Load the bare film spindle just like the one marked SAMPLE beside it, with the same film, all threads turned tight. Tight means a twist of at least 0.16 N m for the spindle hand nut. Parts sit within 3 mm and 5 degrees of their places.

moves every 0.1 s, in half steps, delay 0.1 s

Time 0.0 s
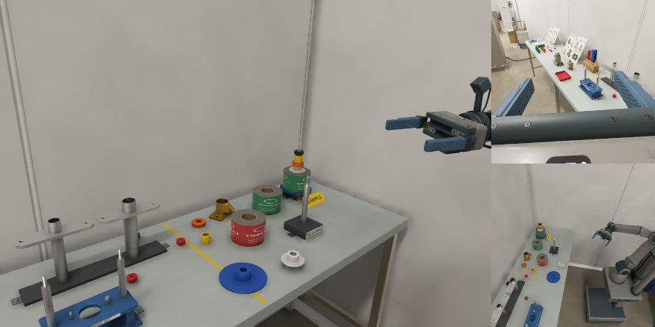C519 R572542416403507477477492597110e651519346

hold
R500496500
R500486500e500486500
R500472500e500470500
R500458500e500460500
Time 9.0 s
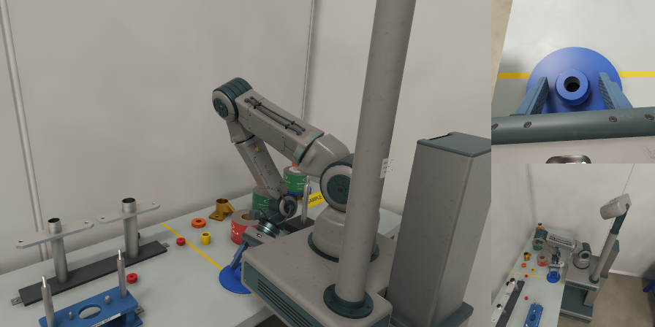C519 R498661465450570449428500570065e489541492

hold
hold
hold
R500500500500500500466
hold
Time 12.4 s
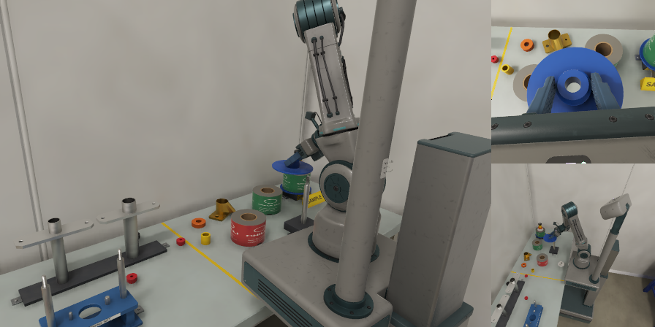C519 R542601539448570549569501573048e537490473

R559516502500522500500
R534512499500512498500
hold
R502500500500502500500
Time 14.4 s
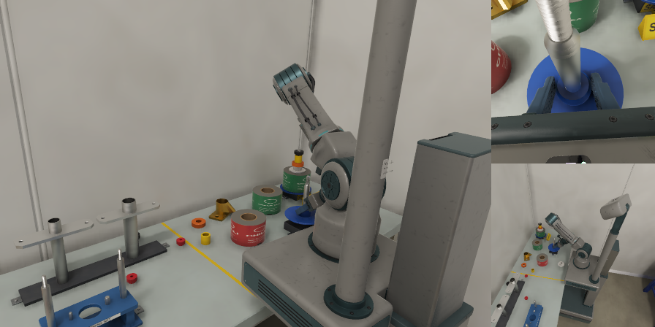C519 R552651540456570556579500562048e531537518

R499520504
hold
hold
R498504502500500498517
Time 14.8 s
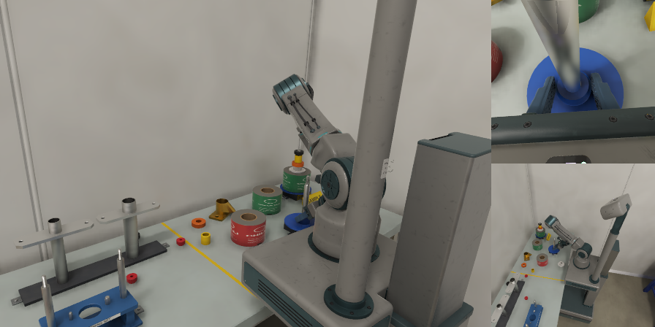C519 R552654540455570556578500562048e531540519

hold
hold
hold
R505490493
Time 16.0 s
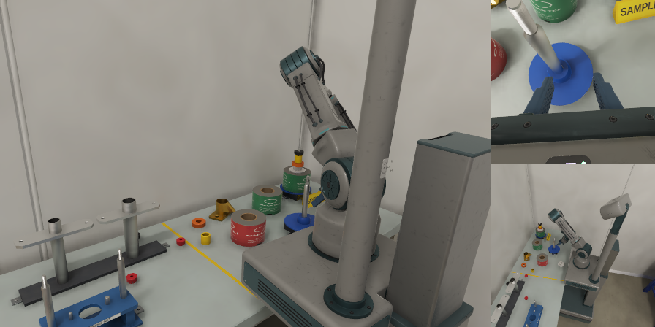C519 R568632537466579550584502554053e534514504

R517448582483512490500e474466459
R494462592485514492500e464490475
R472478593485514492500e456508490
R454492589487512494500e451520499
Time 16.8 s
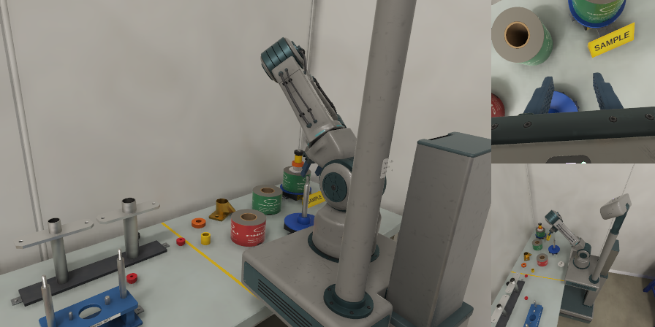C519 R556624572483591538593502537053e516518499

R418540550495512497500e444550504
R419546541495512497500
R426554532495512497500
R444552522495510497500
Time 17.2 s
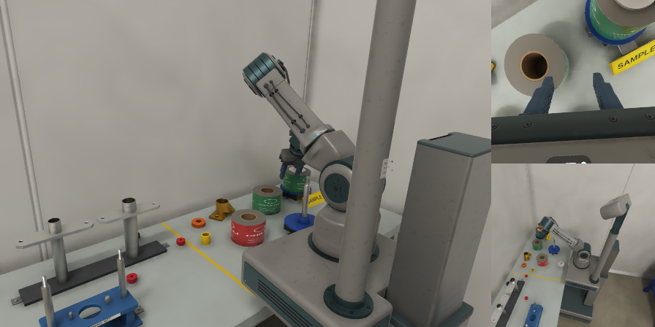C519 R538633581489593536596501528053e505529500

R465544513495506497500
R485528506498504498500
hold
hold
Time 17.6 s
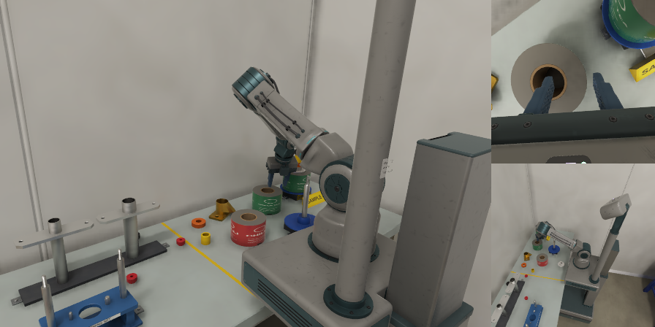C519 R532642584492594533597500524053e502535501

R500500500
hold
R502506502
R505516503
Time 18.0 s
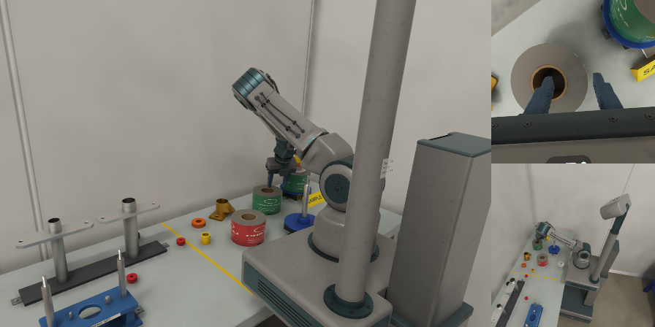C519 R532642584492594534597500524053e502535502

R505526505
R503532504e498526512
R500532502
R500528500
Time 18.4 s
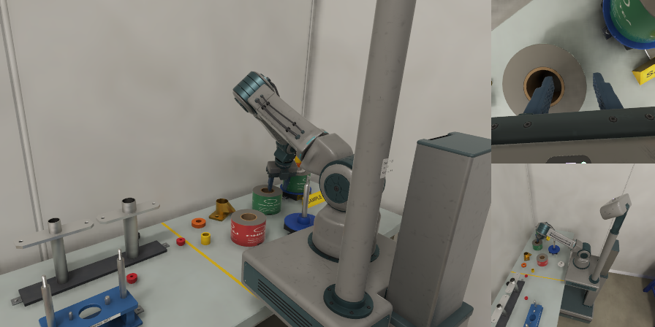C519 R532647585492594533597500524053e502540504

R500518500
R500508498
hold
R500500500
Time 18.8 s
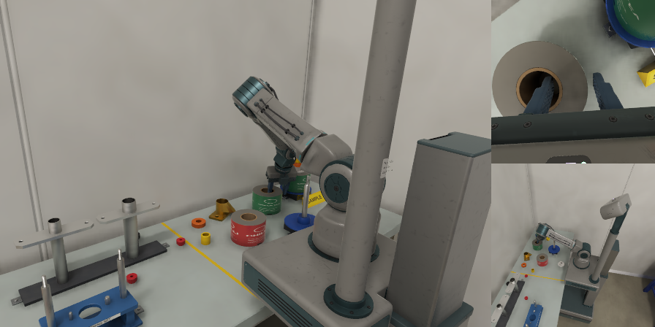C519 R532651584492594534597500524053e502541505

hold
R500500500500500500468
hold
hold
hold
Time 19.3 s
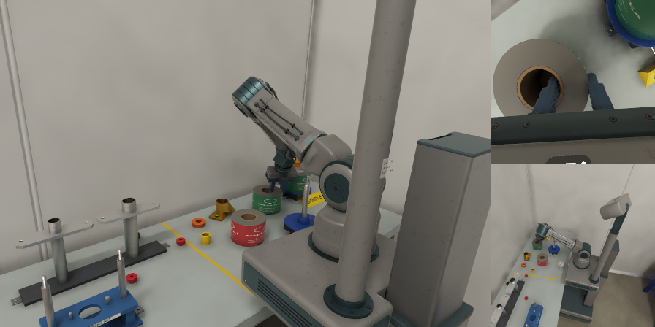C519 R532651584492594533597500524038e502541505

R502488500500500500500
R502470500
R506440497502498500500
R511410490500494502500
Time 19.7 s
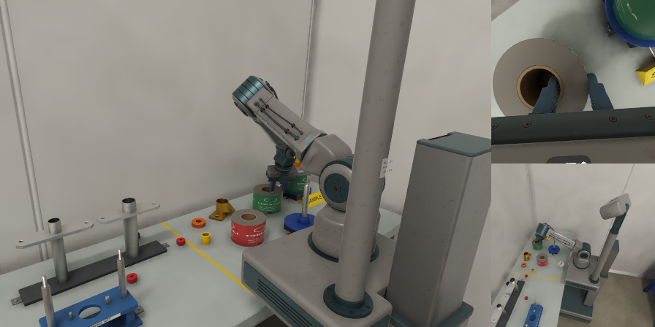C519 R532647584493594533597499524039e503537503

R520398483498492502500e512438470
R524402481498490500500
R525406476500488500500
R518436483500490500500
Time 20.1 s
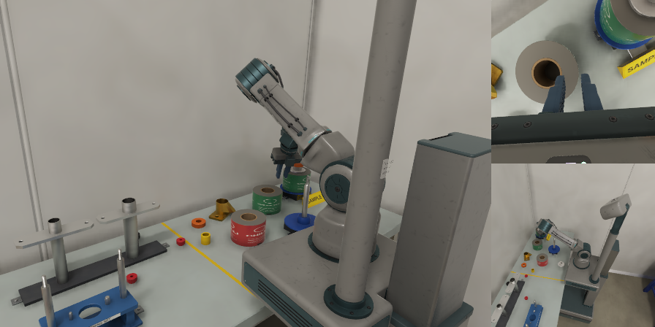C519 R536626581490594533595500530021e506523496

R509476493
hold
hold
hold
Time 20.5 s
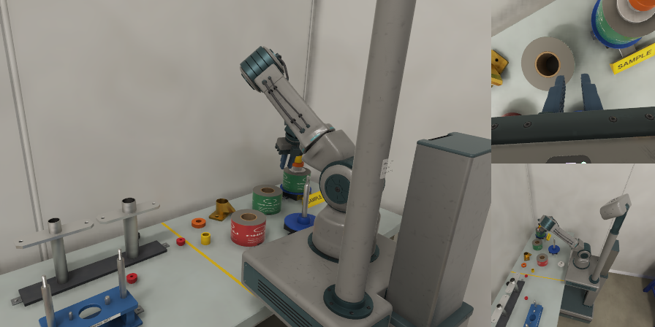C519 R538620580489594532594500533021e507521495

R496512503500502500532
R489530506
R481548509500506500500
R478562513500510500500
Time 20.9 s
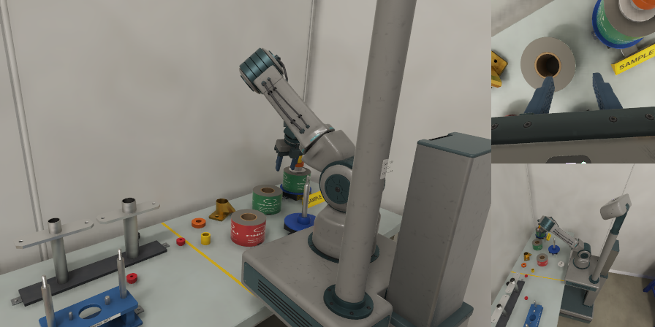C519 R537625580489594532595500532053e506524497

R478566515500512500500
R480564513500510500500e482548519
R487548510502506500500e486538514
R493534505
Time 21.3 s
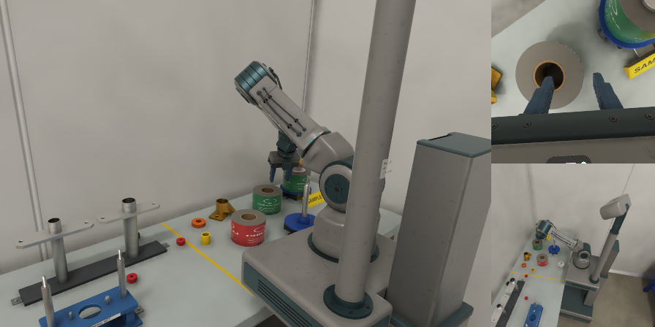C519 R532638583492594533597500525053e502533501

R499516504500502500500
hold
hold
hold
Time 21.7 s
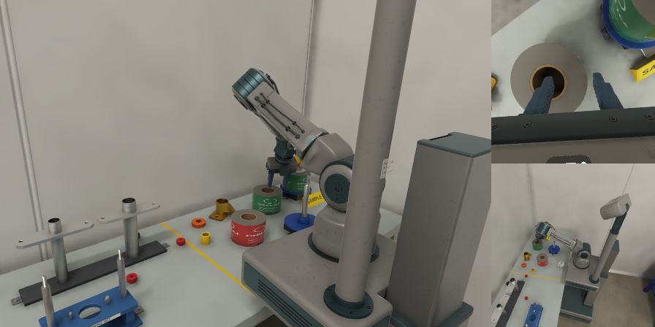C519 R532641584492594533597500524053e502535501

R502512502
R503524506
R503532504
R502532502
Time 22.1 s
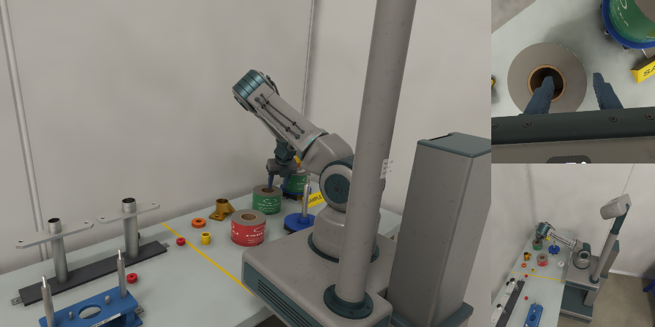C519 R532645585492594533597500524053e503538503

R502528500
R500524500
R498514500
hold
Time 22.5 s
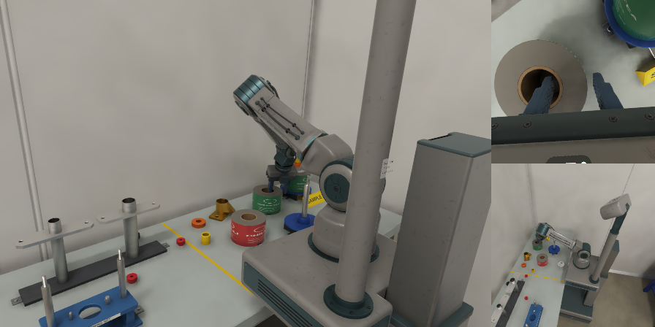C519 R532651584492594533597500524053e503540505

hold
R500500500500500500468
R500500500
hold
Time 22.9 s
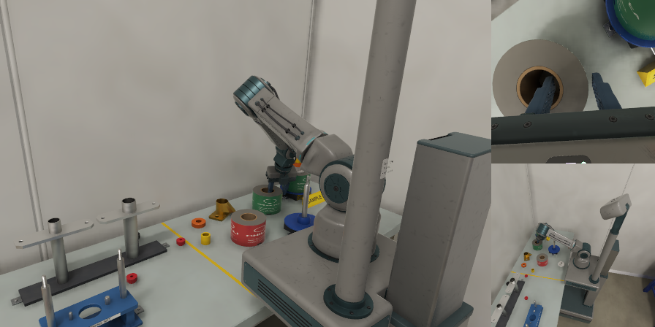C519 R532651585492594533597500524038e503541505

hold
R502496500
R502482498
R505462495
R507440493500498502500e502464482
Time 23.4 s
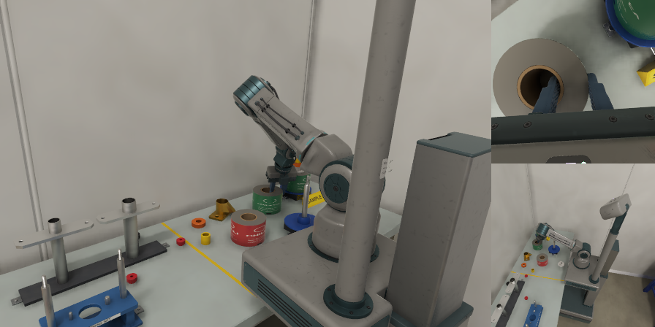C519 R533649584493594533597499524038e503538504

R510424486501494504500e505454477
R516408482500490502500e512438470
R521394475500488502500e519426465
R524390470500488502500
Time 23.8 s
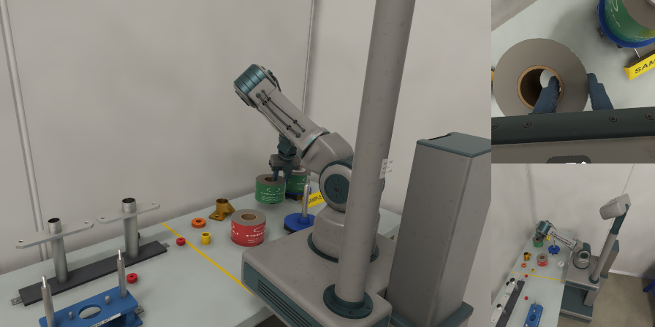C519 R535633581491594532596499529038e505526498

R528392466500488502500
R529394464500486502500
R531394459500484502500
R536398451500486502500e533436449
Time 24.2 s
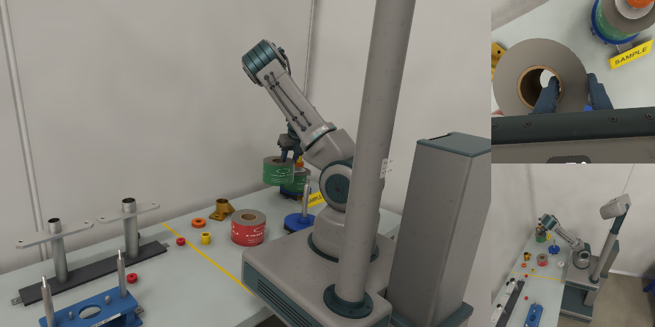C519 R541610574487594531592499539038e511510488

R541406444500486502500
R547422433500486502500
R552440424500486502500
R556470420500486502500
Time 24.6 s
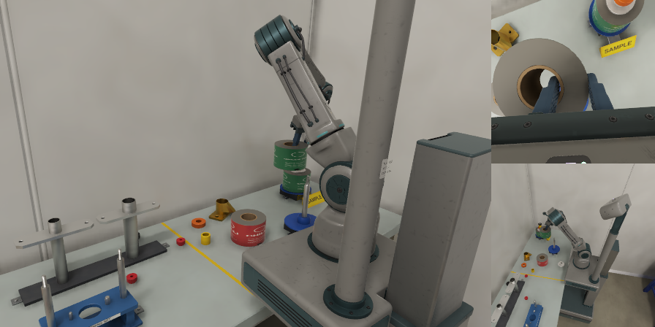C519 R551592562484594530587499549038e519497475

R552498420500488502500
R542510436498492502500
R528510456498494502500e523488493
R515504480e510498501
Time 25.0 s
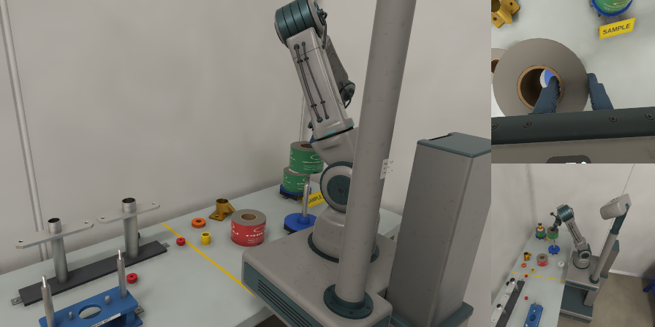C519 R561592547482594529583499556038e527491469

hold
R500496498
hold
R500498498499500504500
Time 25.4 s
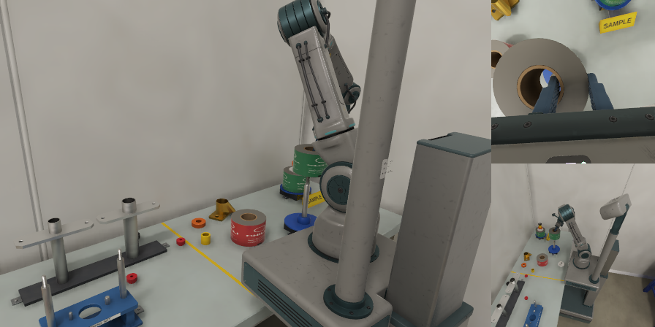C519 R562593546482594529583499556038e527491469

R500506498501500508500
R500518500504500512500
R500540498506500511500
R502562500
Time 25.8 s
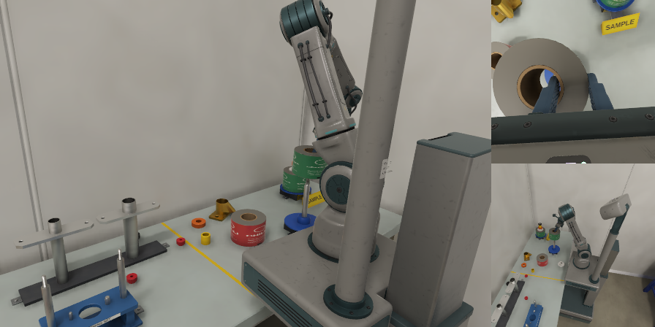C519 R562596546477592530583502556038e530492473

R502580500501498504500
R502590500e494546575
R504590497
R502584498
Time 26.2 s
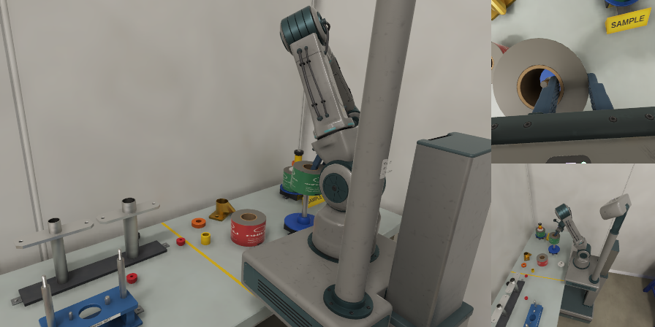C519 R563615546475592531582503557038e530501488

R500574498
R497566496
R495556495
R495544495
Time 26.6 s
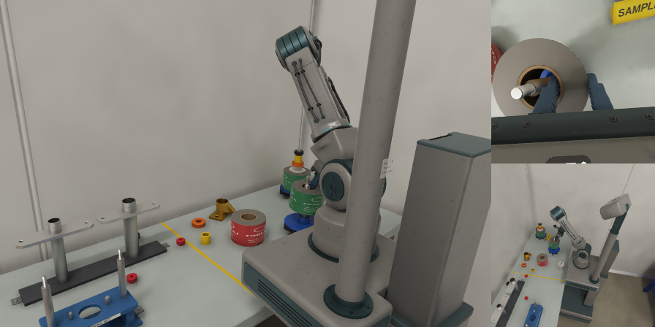C519 R562631546475592531582503557038e529510499

R497534496e491532525
R500528498e493528521
R498524498e498522518
R498518500e500516516
